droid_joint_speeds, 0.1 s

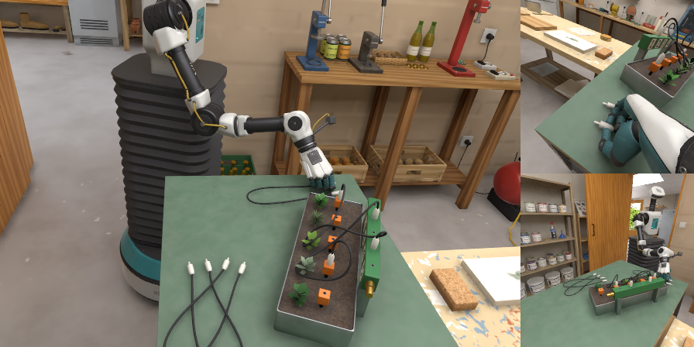R joints 26 7 80 -17 -69 69, 601 -341 -5, 33 18 -93, 48 -87 0, 0, tips 18 35 105, 19 56 107, 6 43 68, -10 40 60, -21 39 54. Torso joints 349. Base. Camera 521 -1420 701, -10 83 -54, 98 18 9

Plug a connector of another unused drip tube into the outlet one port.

[0.00, 0.00, 0.00, 0.00, 0.00, 0.00, 1.00, 0.000, 0.000, 0.000, 0.000, 0.000, 0.000, 0.000, 0.000, 0.000, 0.001, 0.008, -0.015, -0.004, 0.011, -0.004, 0.000, 0.000, 0.000, 0.00]
